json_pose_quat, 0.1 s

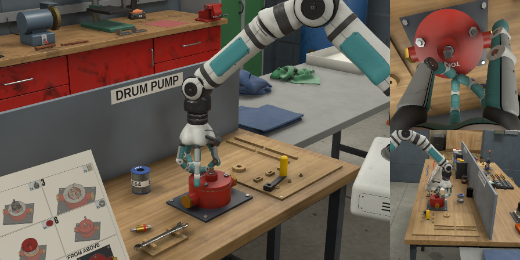R 633 16 918, -3 8 -100, 99 10 -3, 9, tips 0 -11 133, 100 -32 140, 8 10 133, -7 11 133, -95 -31 142. Base. Camera -1 1384 1613, 40 -85 -35, -91 -42 -1
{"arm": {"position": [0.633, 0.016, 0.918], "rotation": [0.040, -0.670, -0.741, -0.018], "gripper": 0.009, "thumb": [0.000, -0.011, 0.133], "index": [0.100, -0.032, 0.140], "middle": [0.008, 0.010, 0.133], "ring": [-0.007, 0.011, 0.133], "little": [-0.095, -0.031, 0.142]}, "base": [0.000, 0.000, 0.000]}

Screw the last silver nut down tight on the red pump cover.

{"arm": {"position": [0.633, 0.015, 0.917], "rotation": [0.041, -0.596, -0.802, -0.013], "gripper": 0.010, "thumb": [0.000, -0.012, 0.133], "index": [0.100, -0.033, 0.140], "middle": [0.009, 0.010, 0.133], "ring": [-0.008, 0.011, 0.133], "little": [-0.100, -0.033, 0.139]}}
